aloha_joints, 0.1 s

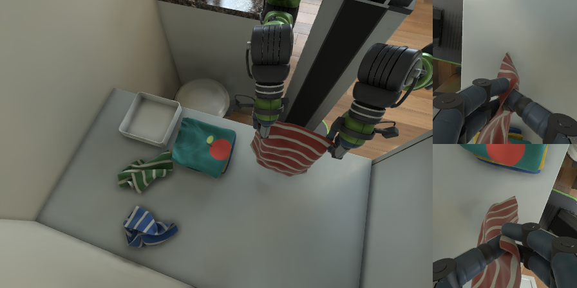R joints -10 -9 135 11 -87 166, 419 -143 259, 0 0 -100, -89 -45 0, 0, tips 0 -3 141, 12 5 144, -12 6 145. L joints -37 -5 131 -28 -95 -144, 395 48 259, 0 0 -100, 99 16 0, 0, tips 0 6 146, 12 -4 146, -12 -3 147. Torso joints 768. Base. Camera 709 -109 831, -32 -20 -93, -43 90 -5
[-0.648, -0.087, 2.282, -0.487, -1.657, -2.514, 0.00, 0.000, 0.006, 0.146, 0.012, -0.004, 0.146, -0.012, -0.003, 0.147, -0.168, -0.159, 2.354, 0.192, -1.521, 2.897, 0.00, 0.000, -0.003, 0.141, 0.012, 0.005, 0.144, -0.012, 0.006, 0.145, 0.768, 0.000, 0.000, 0.000]

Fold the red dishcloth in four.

[-0.669, -0.142, 2.287, -0.496, -1.623, -2.475, 0.00, 0.000, -0.025, 0.126, 0.012, 0.020, 0.134, -0.012, 0.020, 0.134, -0.158, -0.225, 2.354, 0.191, -1.453, 2.888, 0.00, 0.000, 0.015, 0.130, 0.012, -0.011, 0.135, -0.012, -0.011, 0.136, 0.768, 0.000, 0.000, 0.000]
